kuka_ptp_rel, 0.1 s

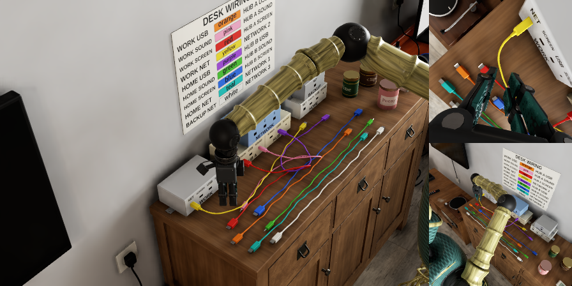R joints 116 -11 71 77 -59 -74 43, 645 369 89, 0 0 -100, 59 -81 0, 24. Torso joints 559. Camera -136 1241 1211, 54 -57 -62, -76 -65 -6

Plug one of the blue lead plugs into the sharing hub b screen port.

PTP_REL {A1 -0.26, A2 1.63, A3 0.83, A4 2.81, A5 -1.20, A6 0.04, A7 -6.24}
GRIP(50.0)
